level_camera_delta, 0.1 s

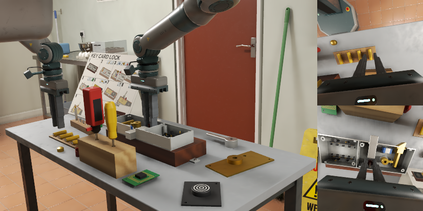R -42 347 1140, -1 100 1, -67 -1 74, 19. L -383 368 1280, 0 100 0, -67 0 74, 27. Base. Camera 417, -1 24 97, 100 5 0

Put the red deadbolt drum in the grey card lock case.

R500501500500500500515 L500508500 B500500500
